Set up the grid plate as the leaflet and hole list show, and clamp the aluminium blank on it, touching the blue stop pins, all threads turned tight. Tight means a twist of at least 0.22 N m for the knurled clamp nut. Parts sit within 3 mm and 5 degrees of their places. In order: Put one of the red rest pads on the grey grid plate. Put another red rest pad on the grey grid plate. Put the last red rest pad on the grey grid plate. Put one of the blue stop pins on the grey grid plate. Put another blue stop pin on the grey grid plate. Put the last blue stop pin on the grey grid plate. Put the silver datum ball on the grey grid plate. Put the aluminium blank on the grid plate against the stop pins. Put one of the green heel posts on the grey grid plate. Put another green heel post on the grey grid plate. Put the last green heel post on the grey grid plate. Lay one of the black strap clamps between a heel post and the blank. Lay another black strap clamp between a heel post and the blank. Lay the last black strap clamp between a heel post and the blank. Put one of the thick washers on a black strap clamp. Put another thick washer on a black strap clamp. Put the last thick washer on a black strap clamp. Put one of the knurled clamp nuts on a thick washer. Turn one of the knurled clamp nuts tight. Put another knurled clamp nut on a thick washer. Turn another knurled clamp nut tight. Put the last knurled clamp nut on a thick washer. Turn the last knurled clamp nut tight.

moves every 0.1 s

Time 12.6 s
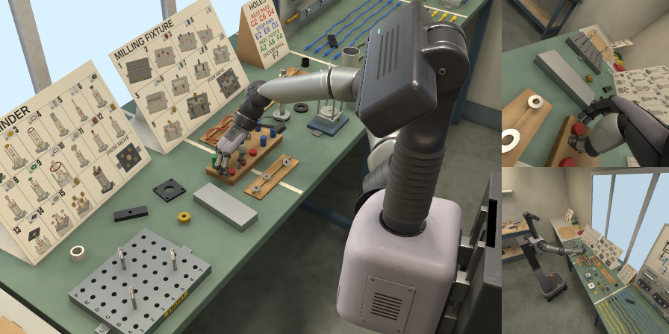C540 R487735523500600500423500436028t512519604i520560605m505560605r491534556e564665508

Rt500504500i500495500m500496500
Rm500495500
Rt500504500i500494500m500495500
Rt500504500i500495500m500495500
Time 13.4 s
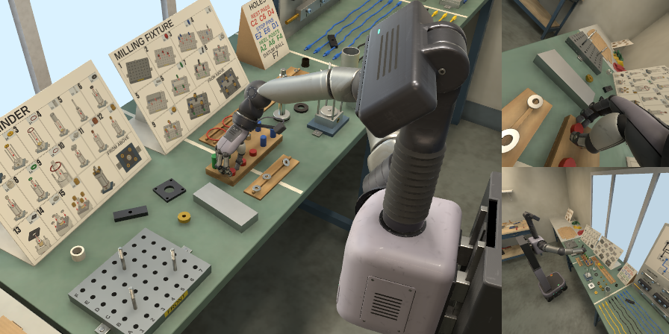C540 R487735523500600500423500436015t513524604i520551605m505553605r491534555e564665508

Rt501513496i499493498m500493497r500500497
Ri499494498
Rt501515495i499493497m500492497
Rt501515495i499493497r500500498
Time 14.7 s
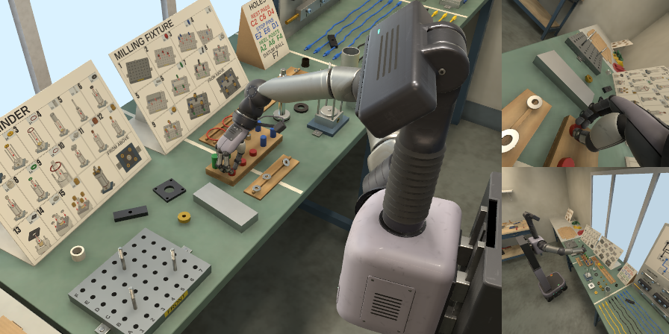C540 R487734523500600500423500436004t513531603i519546604m505550604r491535549e564664508

R494471487t501505498i500498499m500496498
R487466475t499491503i501506502m500505502r500499505
R479467460m500506503r500499506
R471472447
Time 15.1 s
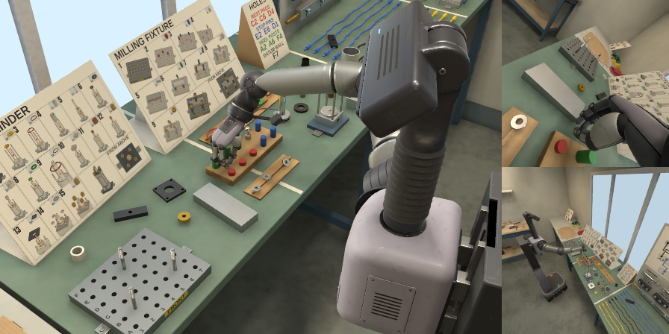C540 R483724517500600500423500436006t513531603i519549605m505550604r491534552e566661508

R467478438r500499504
R464482433
R463485431e472479493
R463487430
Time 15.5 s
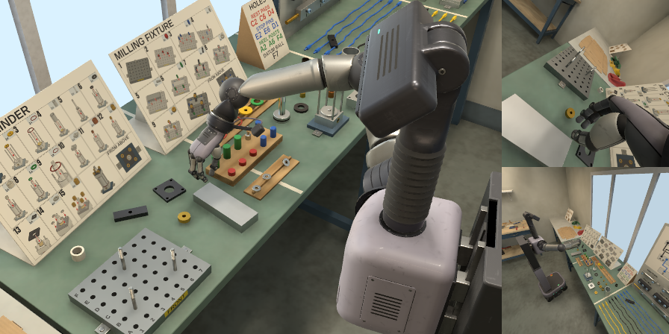C540 R472717496501600501423501436011t513527604i520550605m505551605r492533556e559654506

R463488430499501501500
R463488430
R463488430
R463488430
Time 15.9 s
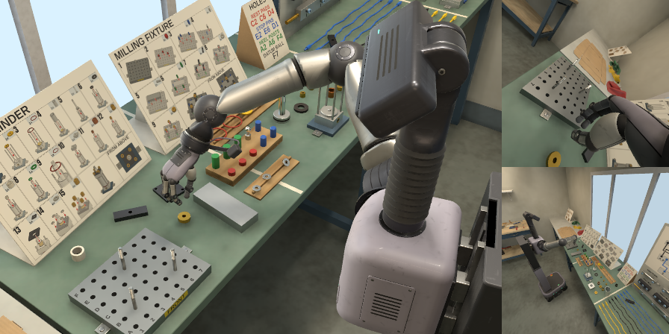C540 R460713473500600500423500436011t513527604i520551605m505551605r492533556e545645500

R463488430
R463488430
R463488430
R463488430
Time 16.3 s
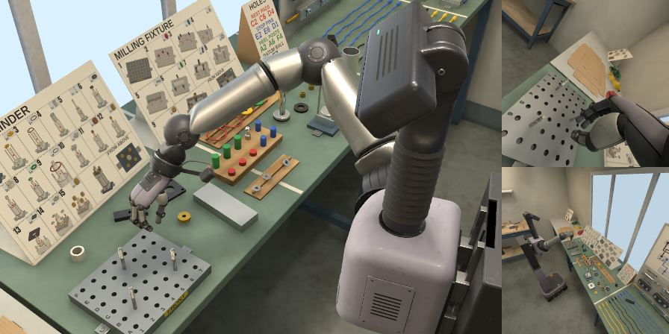C540 R446709447500600500423500436011t513527604i520551605m505551605r492533556e525637484

R465490433
R469494439
R476499451
R484503467
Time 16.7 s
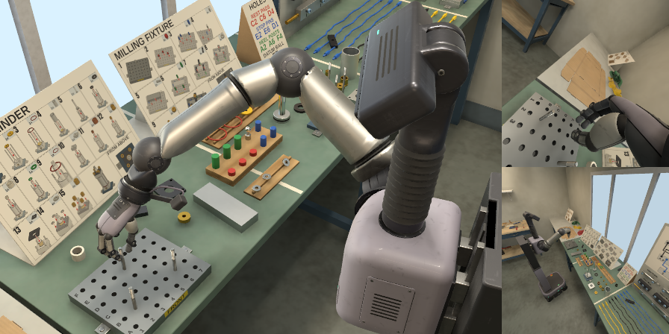C540 R437708429500600500423500436011t513527604i520551605m505551605r492533556e516636473

R491504482
hold
hold
hold
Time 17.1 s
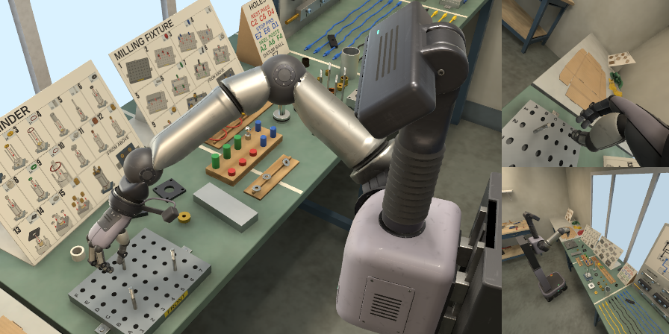C540 R435709425500600500423500436011t513527604i520551605m505551605r492533556e514636470

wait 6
R501499500
hold
hold
hold
hold
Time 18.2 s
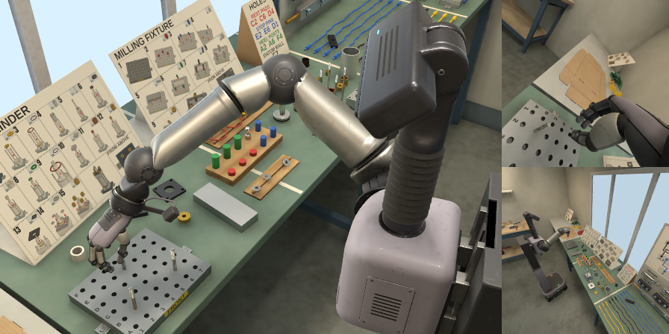C540 R435709425500600500423500436011t513527604i520551605m505551605r492533556e514636470

R505499506t500491500i500510500m500509500
R509498515e509502515
R517498531i500508500
R524497544
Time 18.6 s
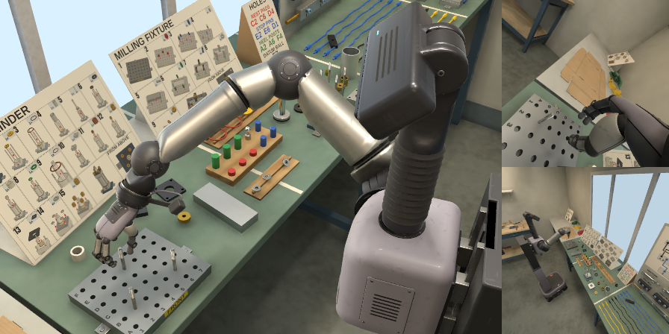C540 R438708431499600500423500436028t512519604i520560605m505560605r492533556e516636474

R531497556
R534497562
R536499564
R536501565
